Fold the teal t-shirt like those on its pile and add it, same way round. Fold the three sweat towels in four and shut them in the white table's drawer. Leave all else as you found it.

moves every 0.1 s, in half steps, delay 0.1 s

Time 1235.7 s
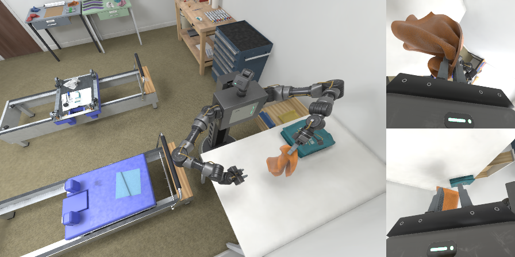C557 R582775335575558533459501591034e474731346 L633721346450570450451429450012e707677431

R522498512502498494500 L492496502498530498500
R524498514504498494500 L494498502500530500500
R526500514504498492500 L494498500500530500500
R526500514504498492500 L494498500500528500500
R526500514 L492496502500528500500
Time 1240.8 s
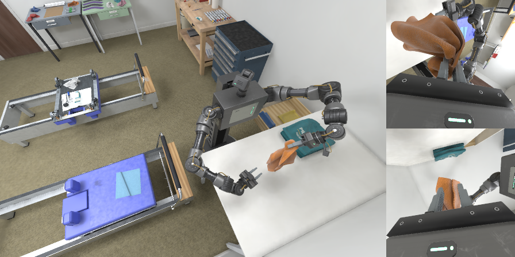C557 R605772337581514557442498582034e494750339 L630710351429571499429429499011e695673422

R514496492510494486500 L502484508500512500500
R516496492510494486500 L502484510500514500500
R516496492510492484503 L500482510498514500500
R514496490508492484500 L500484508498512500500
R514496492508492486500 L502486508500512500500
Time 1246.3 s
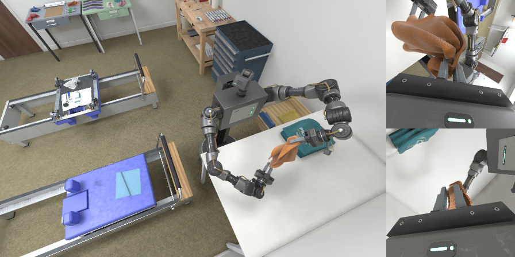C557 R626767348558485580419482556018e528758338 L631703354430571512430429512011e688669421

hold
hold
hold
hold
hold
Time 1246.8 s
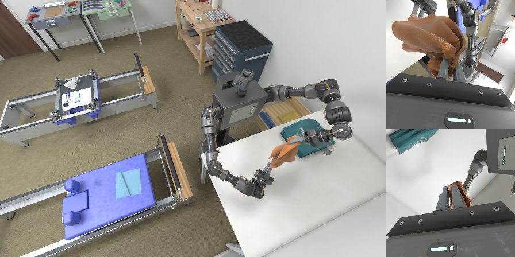C557 R626767348558485580419481556009e528758338 L631703354430571512430429512011e688669421

hold
hold
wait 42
R500500502500500500495
R500500502500500500495
R498500502500500500495
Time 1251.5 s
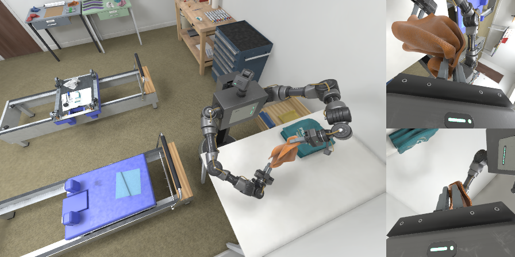C557 R626767348558485580419481556009e528758338 L631703354430571512430429512011e688669421

hold
hold
hold
hold
hold
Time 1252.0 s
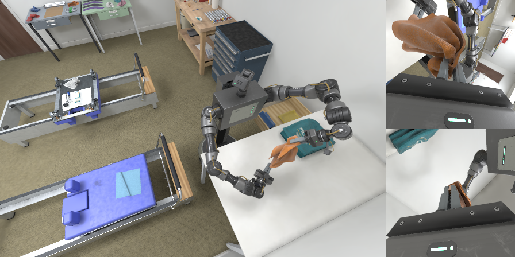C557 R626767348558485580419481556003e527758338 L631703354430571512430429512011e688669421

hold
hold
hold
hold
hold
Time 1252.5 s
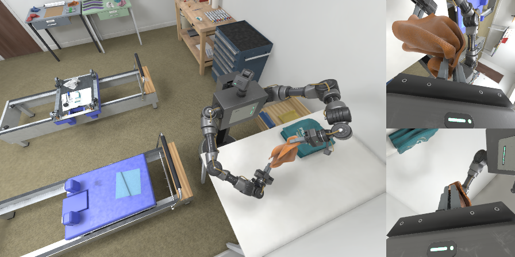C557 R626767348558485580419481556003e527758338 L631703354430571512430429512011e688669421

hold
hold
hold
hold
hold
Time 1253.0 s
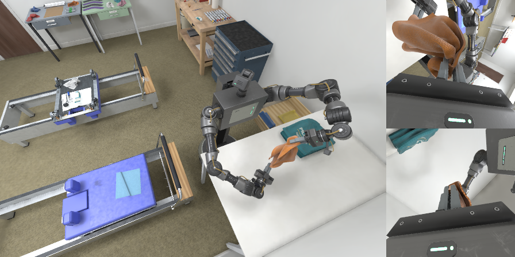C557 R626767348558485580419481556003e527758338 L631703354430571512430429512011e688669421

hold
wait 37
R492492498494504502500 L504500502498500500500
R482484492488508506500 L506502502498498500500
R472472488482512508500 L510504504498496498500
R466466484478514510500 L512506506500494498500
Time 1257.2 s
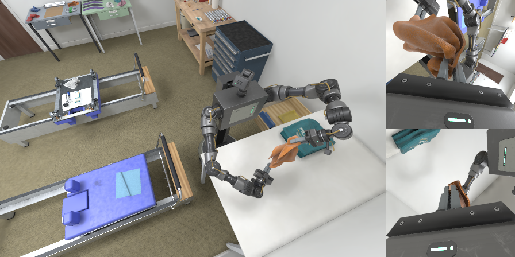C557 R624766347561490579421482559003e524756337 L631703354430571511430430511011e689669421

R464462482474514510500 L516506508500494498500
R464462484474514510500 L516508506498494498500
R466464484474516512500 L516508506498494498500
R468464484474516512500e442436504 L514508506500492498500
R470462484472516510500 L514508506500492496500
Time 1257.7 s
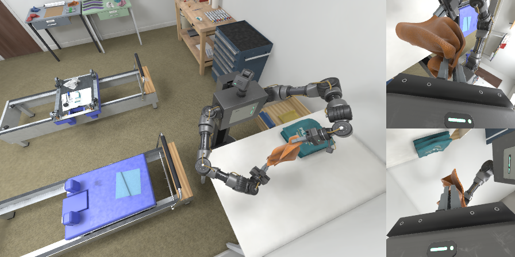C557 R616757343570512570431490572003e508743335 L635705356431572506428431507011e693669425

R472462486474514510500 L514510506498494496500
R476462486474516512500 L514510506498494496500
R482462488474516512500 L514510504500492498500
R484462490474516512500 L514512504500492498500
R486462490474514512500 L514512504500492496500
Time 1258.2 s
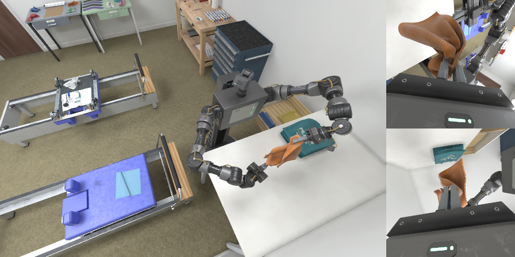C557 R609747339577534554442502582003e496728337 L639708357432574502426432503011e697669428

R488460492476514514500 L514512506502490494500
R490460494476514516500 L514512506502490496500
R490462496478516518500 L514516506502490496500
R490462498478516518500 L514518506504490496500
R490460500478514518500 L514518506504490494500
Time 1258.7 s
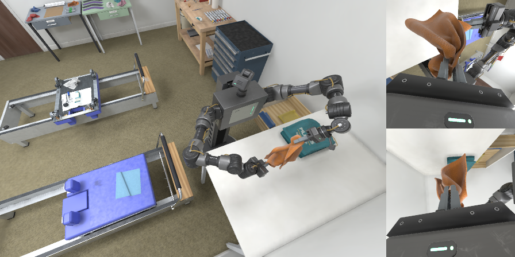C557 R606737337577554533453514587003e493712340 L642711358435576497425434496011e700670431

R488458502476514518500 L514518504504490494500
R488460504478514518500 L514518504502490496500
R488458504478516518500 L514518506502490496500
R490458504478516518500e514426528 L514520506504490496500
R488458506476514518500 L512520506504490494500
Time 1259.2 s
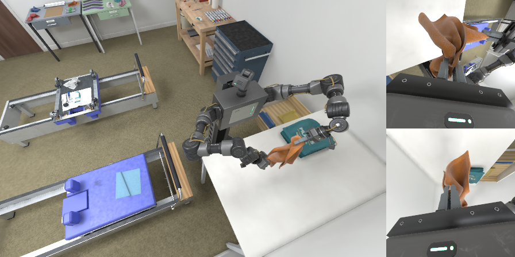C557 R603727337570570511462524589003e495696344 L646716360438578493423437488011e703671434

R488458506476514518500 L510520504504488494500
R488458506478514518500 L506520502502490496500
R490458504478516518500 L506520502502490496500
R492458504478516518500 L506520502504488496500
R496456506476514518500e534424550 L504518502504486494500
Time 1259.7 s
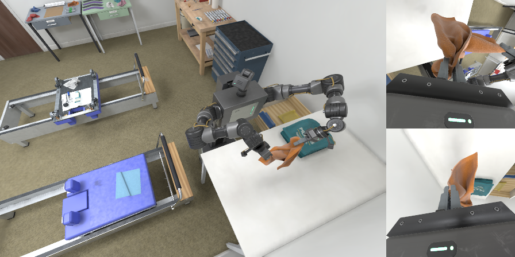C557 R600716339558580487468537587003e500678352 L648722360441580490422440480011e705672436

R498456508476514518500e534420562 L502518502504486494500
R500456510476514518500e538420570 L500518500504486494500
R504456512476514518500e544424576 L500520500504484494500
R510456512476514516500e550428580 L500522500506484494500e498496502
R514454512476514516500e556434584 L500522500506484494500
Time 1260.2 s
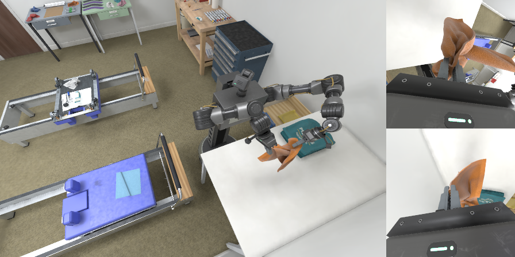C557 R599705341542583463472551582003e510658368 L648727361446583486423445468011e706673436

R516454514476514518500e564442582 L500520502504484494500
R516454516476514516500e566450584 L500520502504484494500
R514464514480512512500e554464572 L500518500504488494500
R510474510486510510500e540476558 L500514500504490496500
R502484502e522488532
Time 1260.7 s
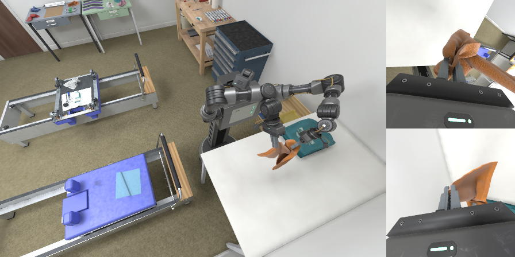C557 R603694344525578442474563573003e524644389 L649732361452586483425449457011e706673436

hold
R498498498498500500500
hold
L500500500
hold
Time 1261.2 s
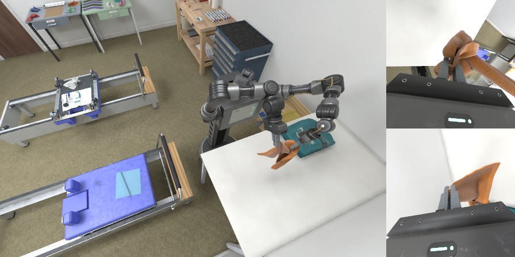C557 R604692344521576439474564572003e528643394 L648733361453586482426450455011e706673436

L500502500500500500514
hold
hold
hold
L500498502502500498517
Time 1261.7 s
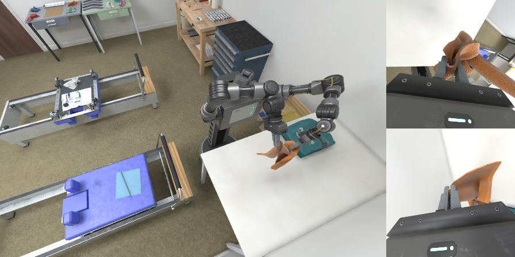C557 R604692345521576439474564572003e527643394 L648733360453586482426450455025e706673436

L502496502
L506496502500500500509
L514490504502496500500
L524482510506490498500
L536476514510486498500
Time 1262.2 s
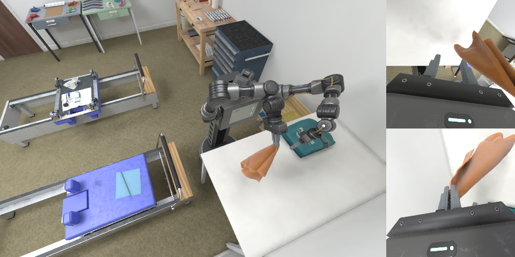C557 R604692345522576439474564572003e527643394 L650732361453587483426451454048e706673436

L546476518512482498500
L552482518512478500500
L552492518514476502496
L546504516512478506500
L534514512510480506500
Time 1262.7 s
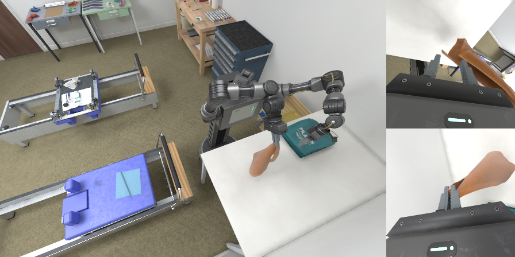C557 R604692345522576439474565572003e527643394 L661727365456588484436457437048e707671442

L520514508506488504500
L506506504502494502500
hold
hold
hold
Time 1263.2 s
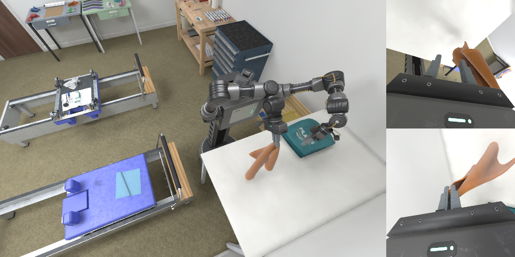C557 R604692345522576439474564572003e527643394 L666730367455588483444457429044e711673445

hold
hold
hold
hold
hold
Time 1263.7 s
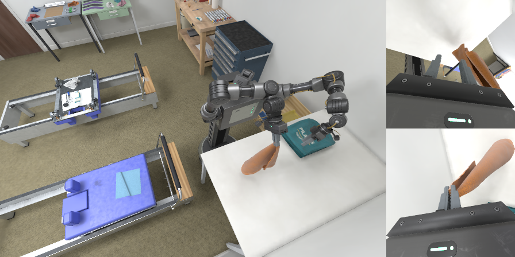C557 R604692345521576439474564572003e527643394 L666730367455588483444458429044e711673445

hold
hold
hold
hold
hold
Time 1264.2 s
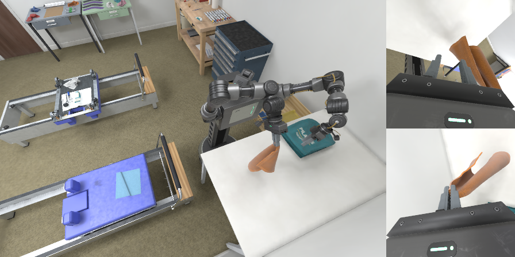C557 R604692345521576439474565572003e527643394 L666730367455588483444458429044e711673445

hold
hold
hold
hold
hold
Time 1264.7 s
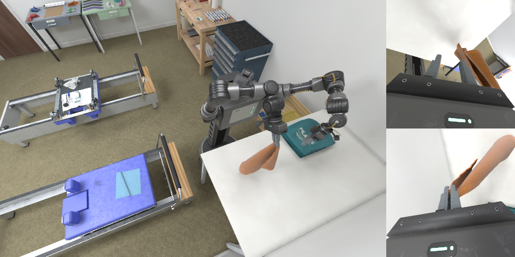C557 R604692345521576439474564572003e527643394 L666730367455588483444458429044e711673445

hold
hold
hold
hold
hold
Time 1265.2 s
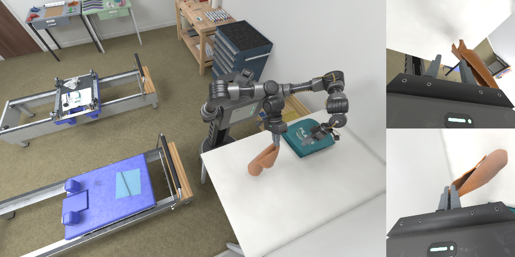C557 R604692345521576439474565572003e527643394 L666730367455588483444458429044e711673445

hold
hold
hold
hold
hold
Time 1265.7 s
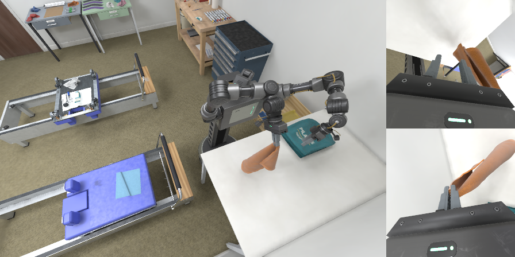C557 R604692345521576439474565572003e527643394 L666730367455588483444458429044e711673445

hold
hold
hold
hold
hold
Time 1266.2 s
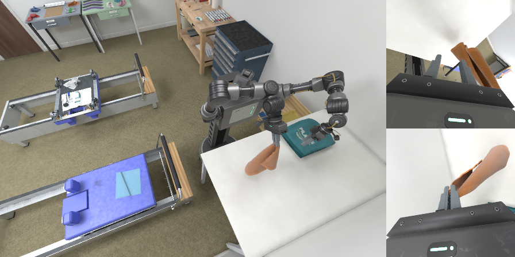C557 R604692345521576439474565572003e527643394 L666730367455588483444458429044e711673445

hold
L498508500502496502500
L498518500504492506500
L496532502508484510500
L494542502510480514497e526534500
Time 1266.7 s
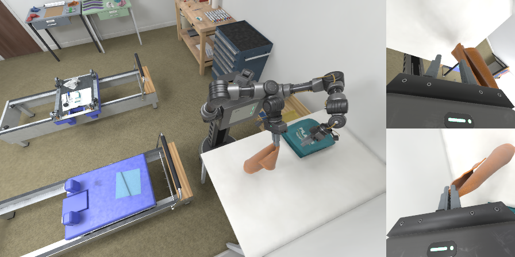C557 R604692345522576439474565572003e527643394 L666731367454587483447457427044e712675445

L490546502512478514500
L488546502510478514497
L486546500510478514500
L486546500510478516500
L486546500512478516500
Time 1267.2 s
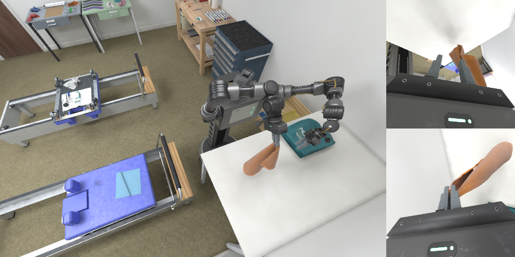C557 R604692345522576439474565572003e527643393 L663743367447583482467460415040e719685444

L486548500512478514500
L484546500510478514497
L484546500510478514500
L484546502514480514500
L482546502514480514500e510534494
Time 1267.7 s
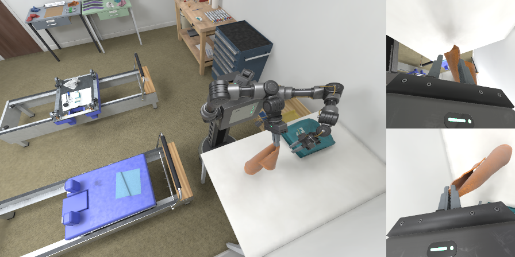C557 R604692345522576439474564572003e527643393 L659755367440577478490466407037e725697444

L480548498514480514500e508536490
L478548498516482514500e508536488
L476548498516482516500e506538486
L474548498514480516497
L472548498514480514497
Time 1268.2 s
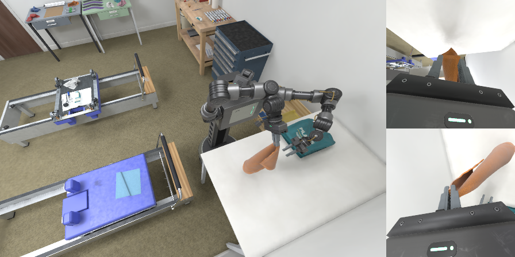C557 R604692345521576439474565572003e527643394 L654768367434572478510479403037e727706441

L470548498516482514500
L470548498516482514500
L470546496514480514500
L476538496512484510500
L482530498508488508500
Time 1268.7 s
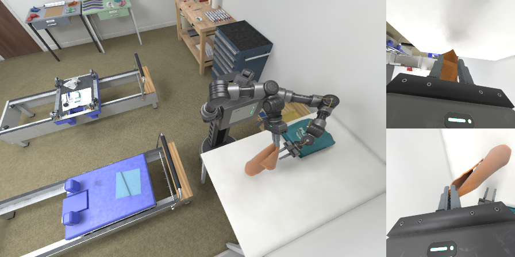C557 R604692345521576439474564572003e527643393 L646780366429566475529495404034e728717437

L490514500504494504500
hold
hold
L500500500
hold
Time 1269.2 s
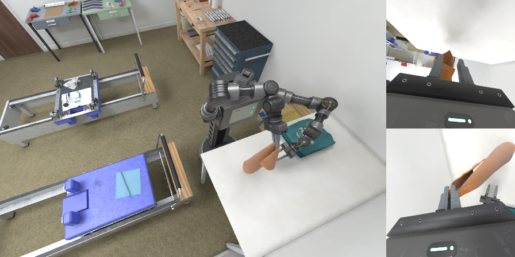C557 R604692345522576439474565572003e527643393 L644784366428565474534500406034e728721435

hold
hold
hold
hold
hold
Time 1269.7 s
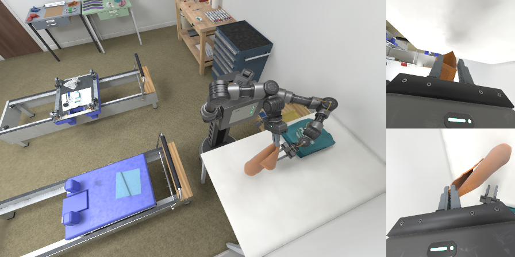C557 R604692345521576439474565572003e527643393 L644784366428565474534500406034e728721435

hold
hold
hold
hold
hold
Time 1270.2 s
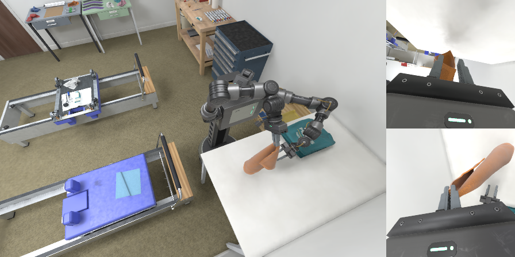C557 R604692345521576439474565572003e527643393 L644784366428565474534500406034e728721435

hold
hold
hold
hold
hold
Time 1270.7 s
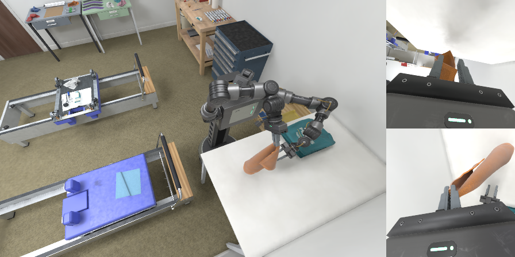C557 R604692345521576439474565572003e527643393 L644784366428565474534500406034e728721435

hold
hold
hold
hold
hold
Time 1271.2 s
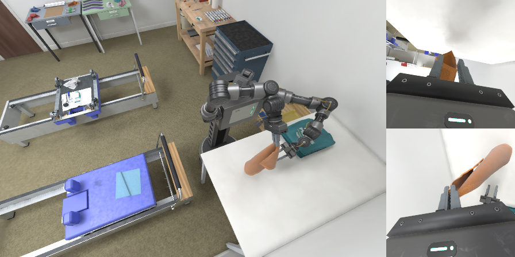C557 R604692345521576439474565572003e527643393 L644784366428565474534500406034e728721435

hold
hold
hold
hold
hold
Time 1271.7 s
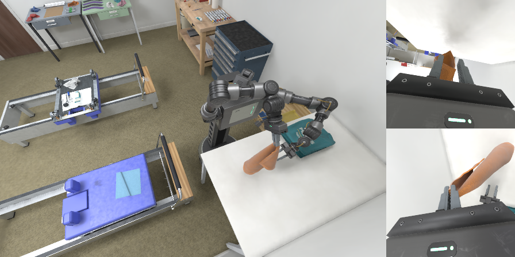C557 R604692345521576439474565572003e527643393 L644784366428565474534500406034e728721435

hold
hold
hold
hold
R500500500500496500500 L498498498500502502500
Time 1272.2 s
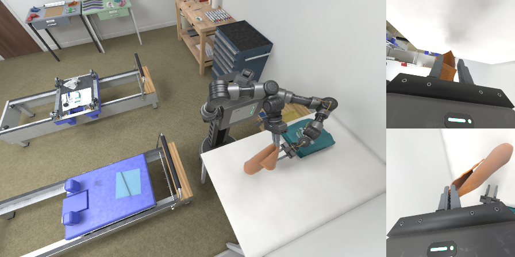C557 R604692345521576439474565572003e527643393 L644784366428565474534500406034e728721435

R500500498500490500500 L494496496500504504500
R500500496500486500500 L490492494498506506500
R500500496500482500500 L488490492498508508500
R500500496500480498500 L486490494498510510500
R502500496500480498500 L486492494498510510500
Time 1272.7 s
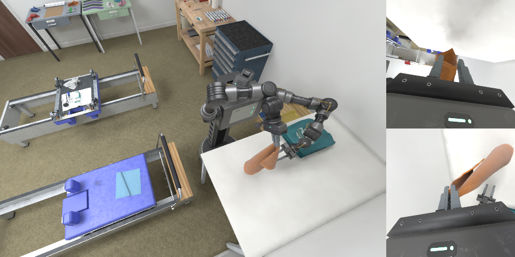C557 R604692344527577441467564569003e524644391 L642783365425561476530500405034e727722434

R502500496500480500500 L488492494500510508500
R502500498500480500500 L488490492500510508500
R502498498500480500500 L488490492498510510500
R500498496500480500500 L486490494498510510500
R500500496500478500500 L488490494498510508500e492502486
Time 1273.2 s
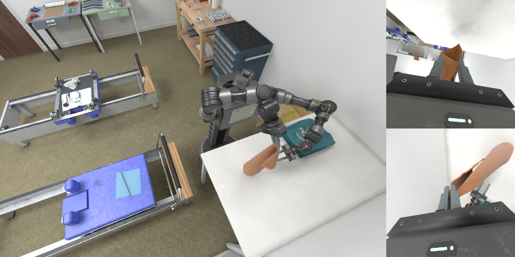C557 R605692343537576447456565562003e517646386 L639781363418555483521501402034e726724431

R500500498500480500500 L488490492498510508500e492496484
R500500498500480500500 L488490492498510508500e490504484
R502498498500480500500 L488490494500510510500e490508484
R502500498500480500500 L488490494500510510500
R502500496500480500500 L488490494498510508500
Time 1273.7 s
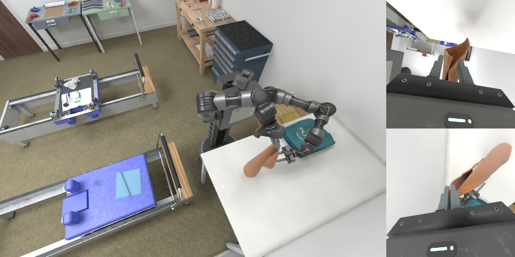C557 R605692342546577455445564553003e511649381 L636778361413548490512502401034e723725427

R500500496502480500500 L488490494498510508500
R500498498502480498500 L488490492498510510500
R500498498500480498500 L488490494498510510500
R500500498500480500500e484508492 L488490494500510508500
R500500498500480500500 L490490494500510508500
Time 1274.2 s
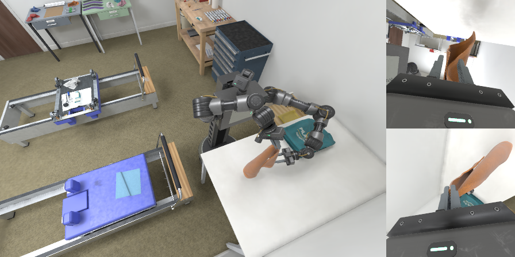C557 R605692341554576464437564543003e507653377 L633776359409540498503501400034e721727422

R500500500500480500500 L488492494498508508500
R500500498500484500500 L490494494498506508500
R500500498500488500500 L494494496500506506500
L498496498
hold
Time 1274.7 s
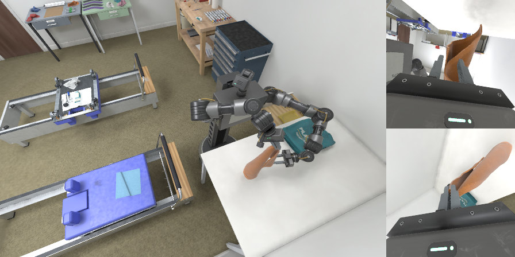C557 R605692341558577473431564533003e504655374 L631774357406534504496500400034e718729419

hold
hold
hold
hold
hold
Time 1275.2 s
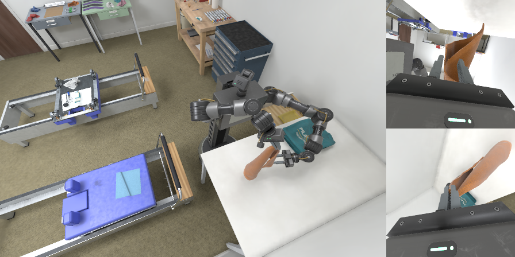C557 R605692341559577474431564532003e504655374 L630773357406534505495500400034e718729418

hold
hold
hold
hold
hold
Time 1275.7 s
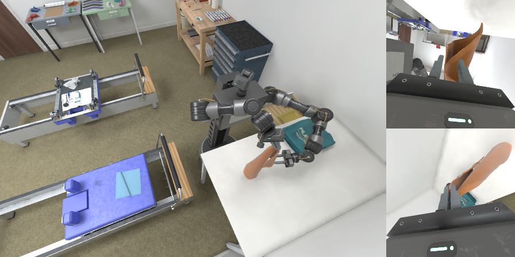C557 R605692341559577474431564533003e504655374 L630773357406534505495500400034e718729418

hold
hold
hold
hold
hold
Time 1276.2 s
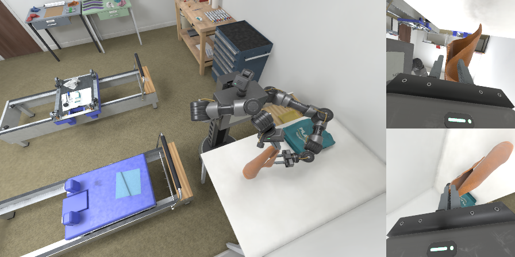C557 R605692341558577474431564533003e504655374 L630773357406534505495500400034e718729418

hold
hold
hold
hold
hold
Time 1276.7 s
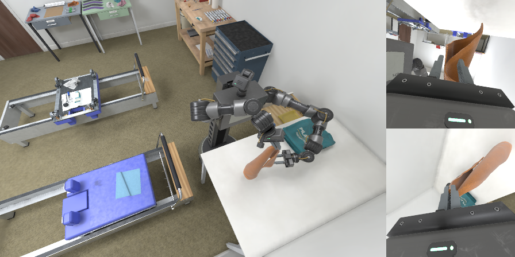C557 R605692341558577474431564533003e504655374 L630773357406534505495500400034e718729418

hold
L492502504
L484504508
L476508512
L468512514
L464514514
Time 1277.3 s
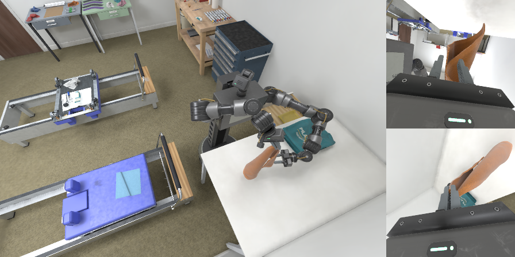C557 R605692341558577474431564533003e504655374 L628774359406534505495500400034e718730418

L464514512
L464514508
L464514506
L462514504
L462512502
